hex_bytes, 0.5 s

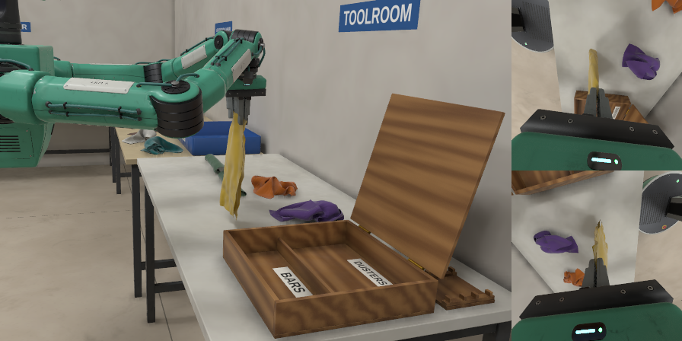R -28 195 1359, -1 98 18, -95 4 -30, 3. L -60 194 1459, 9 98 -16, 96 -4 29, 4. Base. Camera 1378, 1 24 97, 100 -4 0

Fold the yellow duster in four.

A486F78867B97FF831FE960890994586480381BF32800800800
